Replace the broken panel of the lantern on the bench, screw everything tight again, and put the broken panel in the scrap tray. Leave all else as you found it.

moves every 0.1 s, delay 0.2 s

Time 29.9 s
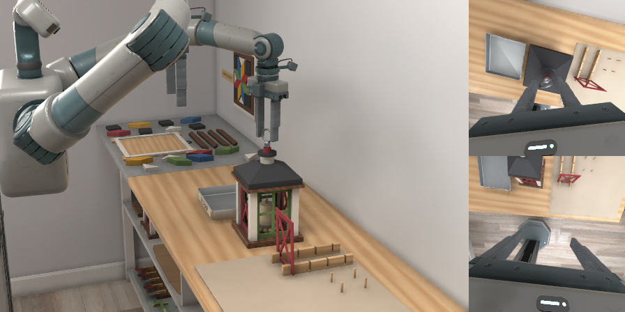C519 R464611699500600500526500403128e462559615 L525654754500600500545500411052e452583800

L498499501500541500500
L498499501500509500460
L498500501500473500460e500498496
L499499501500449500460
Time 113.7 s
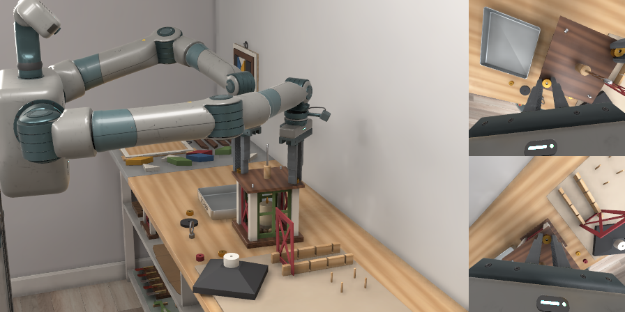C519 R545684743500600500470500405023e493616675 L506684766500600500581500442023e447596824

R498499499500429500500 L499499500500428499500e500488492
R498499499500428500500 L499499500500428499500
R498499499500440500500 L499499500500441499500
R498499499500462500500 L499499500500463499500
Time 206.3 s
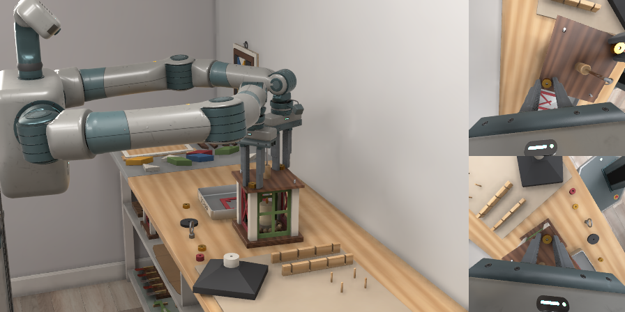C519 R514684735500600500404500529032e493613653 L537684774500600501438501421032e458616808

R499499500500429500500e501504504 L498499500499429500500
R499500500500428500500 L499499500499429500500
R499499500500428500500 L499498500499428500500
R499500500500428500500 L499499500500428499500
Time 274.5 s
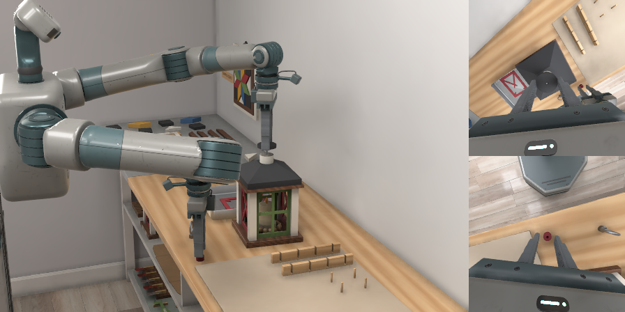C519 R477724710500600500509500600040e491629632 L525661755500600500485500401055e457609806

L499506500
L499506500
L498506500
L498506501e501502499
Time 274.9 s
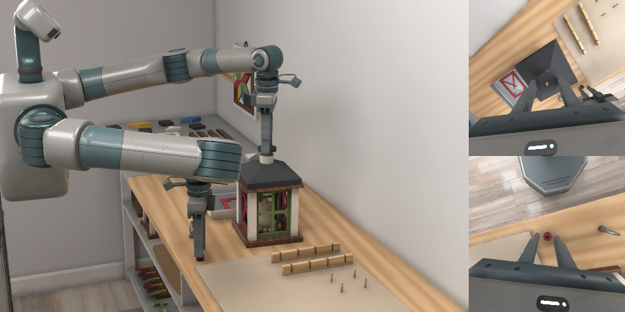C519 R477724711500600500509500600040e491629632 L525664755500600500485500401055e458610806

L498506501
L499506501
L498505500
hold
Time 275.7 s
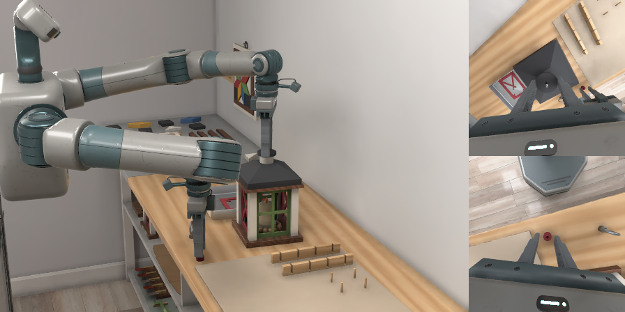C519 R477724710500600500509500600040e491629632 L525666755500600500485500401055e458611806

hold
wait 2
R499506501 L498499500500500500521
R499513501
R499516501
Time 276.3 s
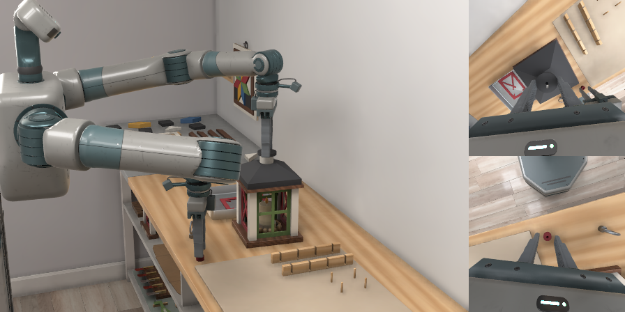C519 R477724711500600500509500600040e491629632 L525666755500600500485500401057e458611806

R499513501
R499508500
R499505500
R499502500
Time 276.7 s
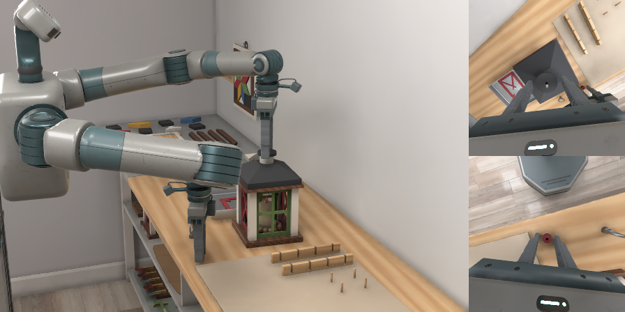C519 R477729711500600499509501600040e491633633 L525666755500600500485500401076e458611806

hold
R499500500500500500460
hold
hold
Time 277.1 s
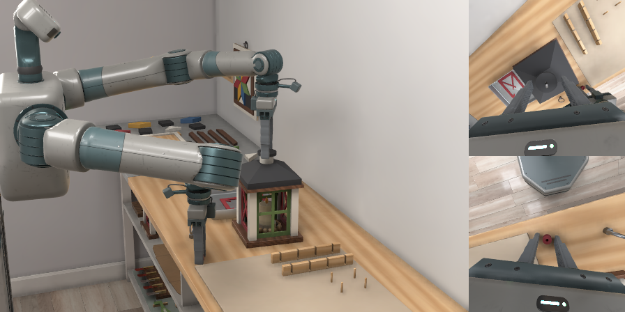C519 R477730711500600500509500600037e491633633 L525666755500600500485500401076e458611806

hold
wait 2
R499492500 L498488501
R500484498 L498478501
R503479490 L495470500500498499500
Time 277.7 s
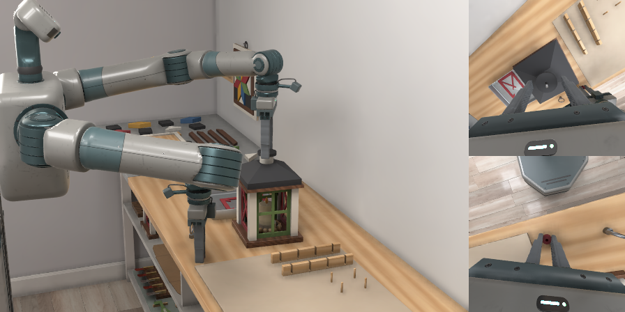C519 R477730711500600500509500600021e491633632 L525666755500600500485500401076e458610806

R507477481 L489471499500495500500
R514473473e492478471 L477477497500489500500
R523466471 L465486496500483500500
R530458475 L456494495500479500500
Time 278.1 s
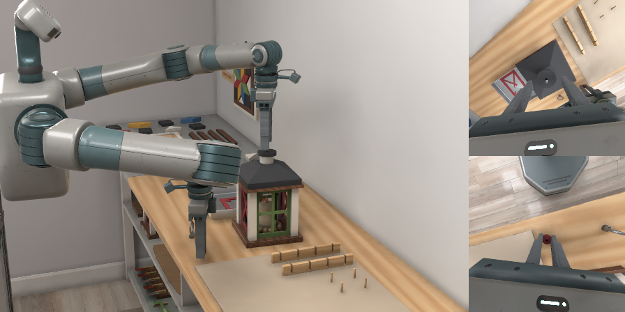C519 R478724707500600500509500600021e489628626 L523658755500600500488500401076e456606807

R534452482 L452501496500477500476e489500528
R537448492 L450507495500477501500e490502525
R538447500 L451512495499477501500e490503524
R538446509 L452516495499476501500
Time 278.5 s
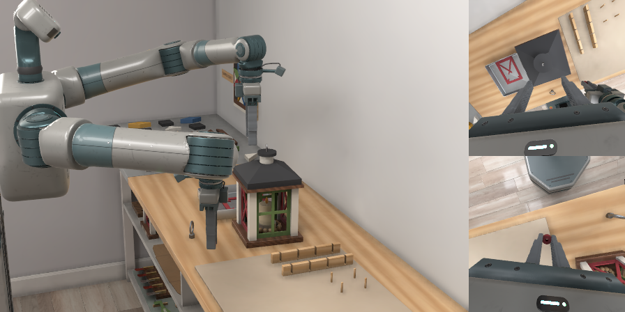C519 R489710699500600500509500600021e485618617 L510656753501600500512500401052e453605816

R537447515 L453520495499476501500
R536448522 L455524495500476501500
R535449527 L457528495500476501500
R534451531e508475537 L461532495500477501500
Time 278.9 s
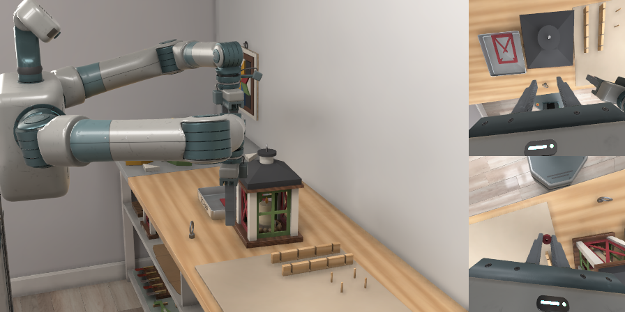C519 R502693701499600500509500600021e486609620 L494661751501600500538500408052e450607824

R532452535 L463535496499477501500
R531454539 L467537497499477501500
R529456542 L470539497499476500500
R526459547 L474542497500476500500
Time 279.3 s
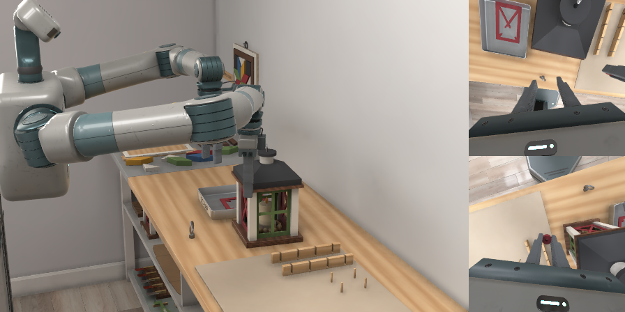C519 R513676711499600500509501600021e488601633 L482672749501600500562500421052e448612828

R523462550 L478544497500476500500
R519466553 L481546498500476501500
R516470556 L484546498499476500500
R511476558 L487547499499477500500
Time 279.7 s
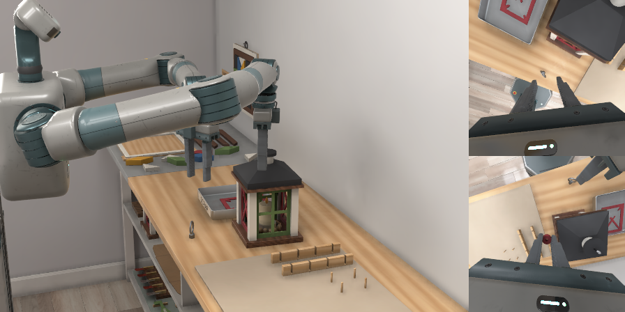C519 R523663727499600499509501600021e490596651 L474687748501600500581500441052e448620829

R506483558 L490547499500477500500e499530502
R500490551 L493545499500479500500e500528498
R496497541 L496539499500481500500
R496501525 L497529499500486500500
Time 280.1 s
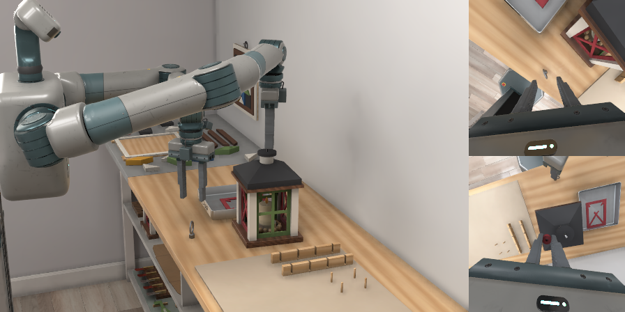C519 R527655746499600499509501600021e488594673 L470703748500600500594500466052e448630829

R497504513 L498519499500491500500
R498505504 L499510499
R498505500 L500505499500498499500
L499502499
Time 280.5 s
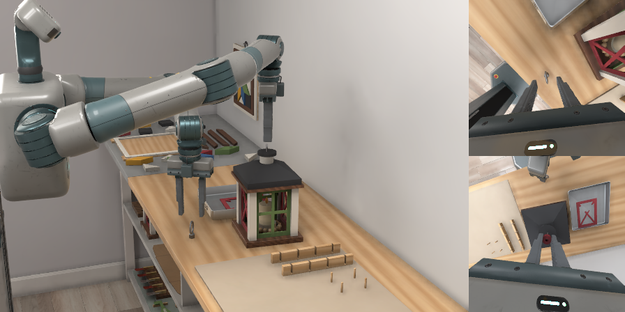C519 R526656755500600499509501600021e488595679 L469713748500600500598500481052e448636829

hold
hold
hold
hold
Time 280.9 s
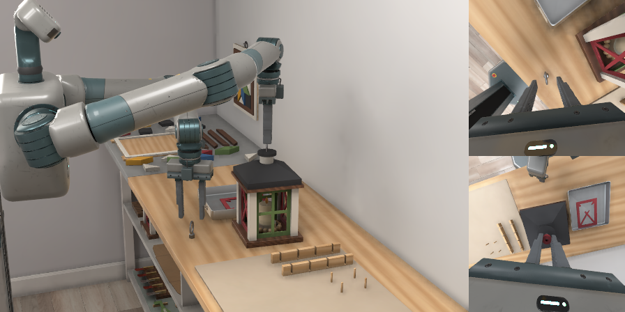C519 R526657755500600500509500600021e488595679 L469714748501600500598499482052e448636829

hold
L500500499
R499499498
hold
L500499499
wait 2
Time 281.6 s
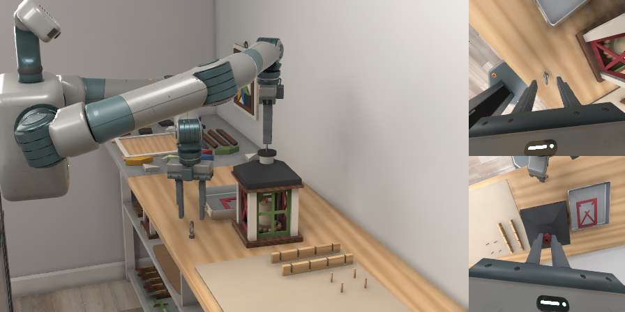C519 R526657755500600500509500600021e488595679 L469714748501600500598499482052e448636829

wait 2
R498501499
R498503499
R498505499
R498505499
R499505499
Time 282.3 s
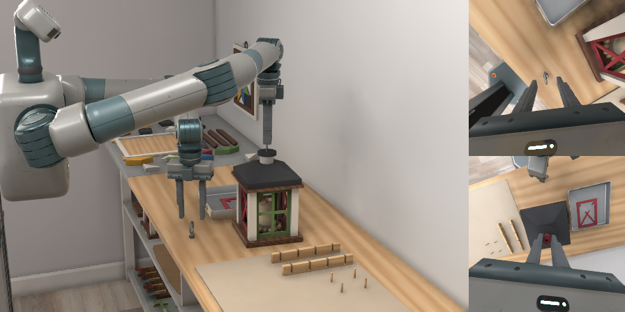C519 R525658755500600499509501600021e488596678 L469714748501600500598499482052e448636829

R499505499
R499506499
R498506499
R498506499
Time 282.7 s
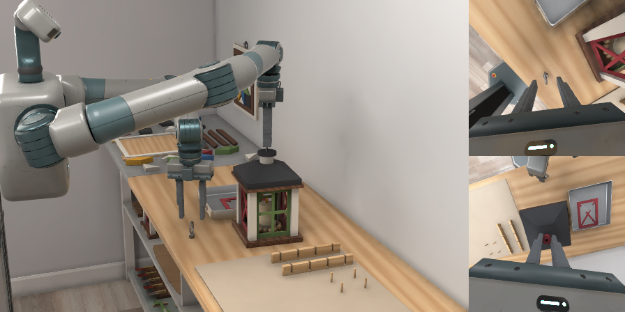C519 R525660755500600500509500600021e488597678 L469714748501600500598499482052e448636829

R498506499
R499506499
R499505500
R499505500
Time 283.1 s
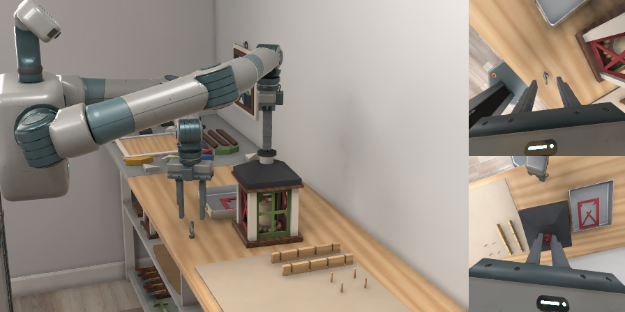C519 R525662755500600500509500600021e489598678 L469714748501600500598499482052e448636829

R499505500
hold
hold
R499499499
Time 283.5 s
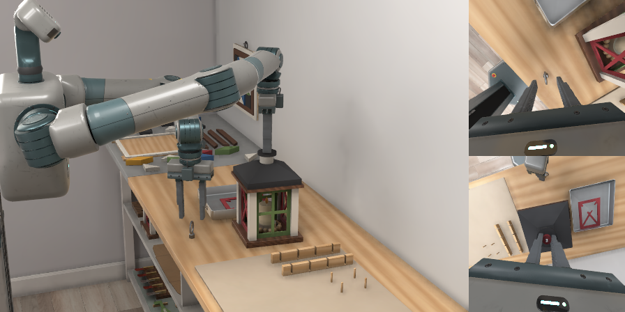C519 R525664755500600500509500600021e489599678 L469714748501600500598499482052e448636829

hold
hold
hold
hold
hold
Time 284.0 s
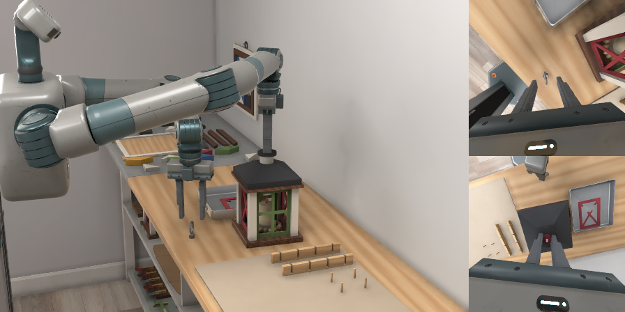C519 R526664755500600500509500600021e489599678 L469714748501600500598499482052e448636829

R498499499500500500518 L499507500500502500500
L498515500500504500500
L498525501500505500500
R499499500 L498527502500506500500
L498523501500505500500
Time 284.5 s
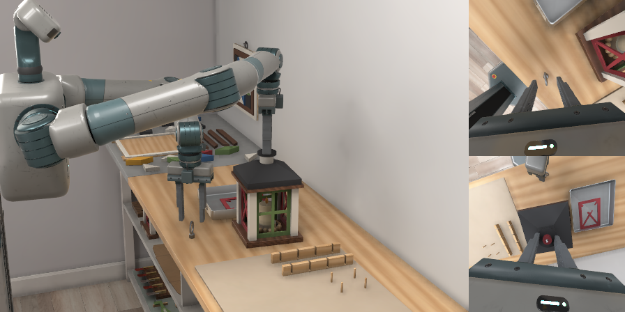C519 R525664755500600500509501600039e489599678 L469718748501600500598499479052e448639829

L499516501500504500500
L498509500
hold
L499501499
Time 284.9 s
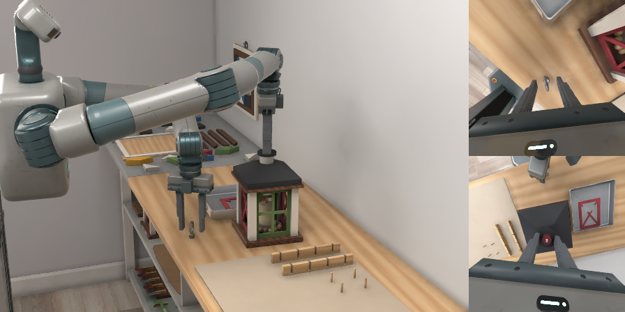C519 R525664755500600499509501600039e489599678 L469725748500600500596500474052e447643829

hold
L500500499500500500460
L499499500500500500460
L499499500500500500460
L499499500500500500481
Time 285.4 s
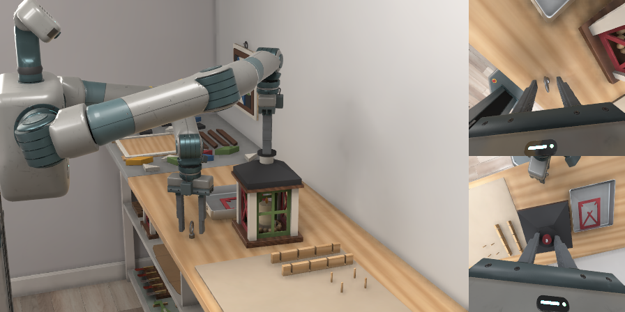C519 R525664755500600500509501600039e489599678 L469725748500600500596500474034e447644829

hold
hold
hold
hold
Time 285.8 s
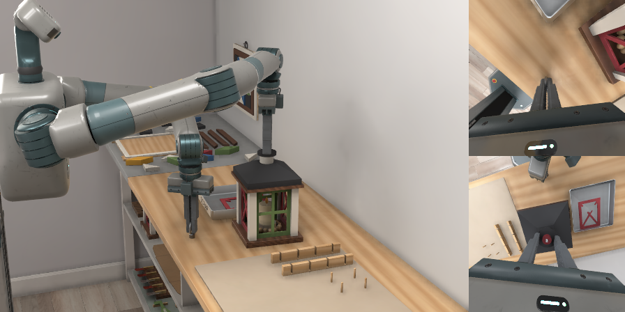C519 R525664755500600500509501600039e489599678 L469725748500600500596500474005e447644829

R499489499
R499480498 L499497499
R497473493 L499487500500498500500
R495473485 L500474500500496500500
R493475469 L504457500500493500500e503473502
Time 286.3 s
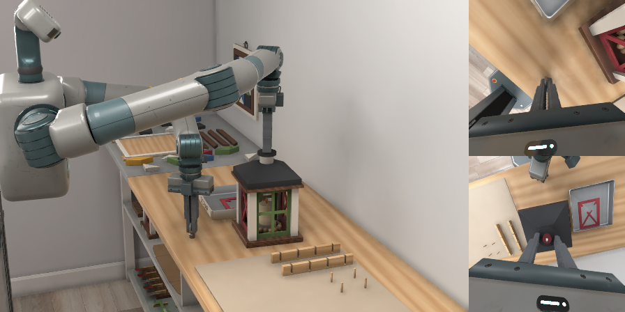C519 R525659754500600500509500600039e488596678 L469725748500600500597500474005e447643829

R491477455 L509444500500490500500e504464501
R489480443 L516434501500488500500
R488483438 L520431501500487500500
R487484436 L525432502500486500500
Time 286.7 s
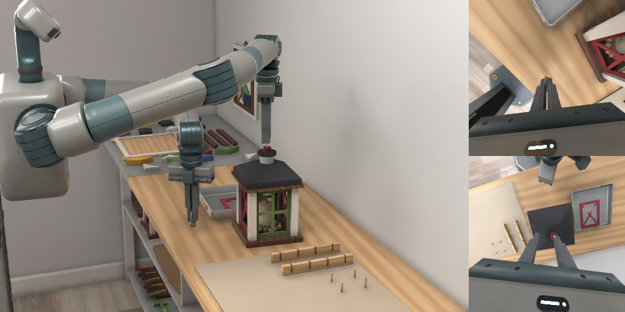C519 R524653745500600500509500600039e488591664 L471711749500600500598500482005e448633830

R487486436 L529433503500486500500
R487487436 L534436504500486500500
R487488436 L537437504501486500500
R487490435 L540439505501486500500e505462483
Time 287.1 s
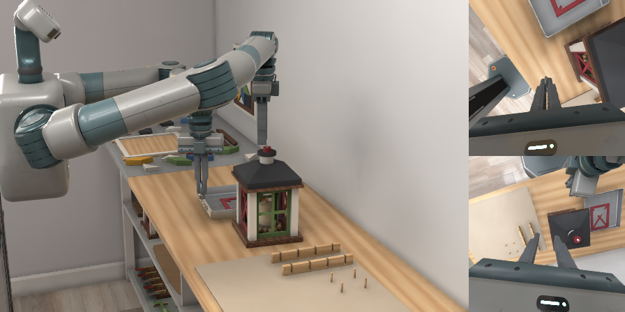C519 R520648724500600500509500600039e486589642 L480689749500600500600500498005e449620828

R487491435 L542441505500486500500
R487494437 L545442505500486499500
R487497442e482505451 L547445506500486499500
R489501455e485505462 L550448507500486499500
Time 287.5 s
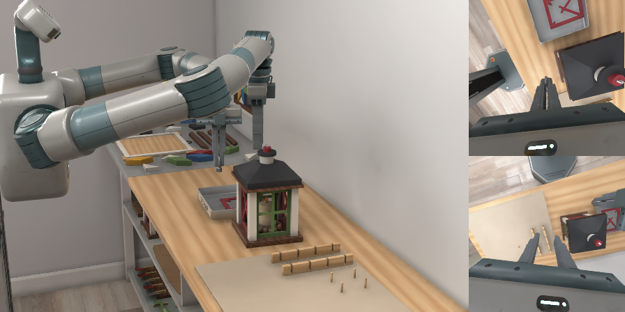C519 R516645702500600500509500600039e481590622 L494668751499600500599501514005e450608823

R492505468500500500500 L552452507500486499500
R495505483 L553461508501487499500
L551473508501488499500
L541491506501490498500
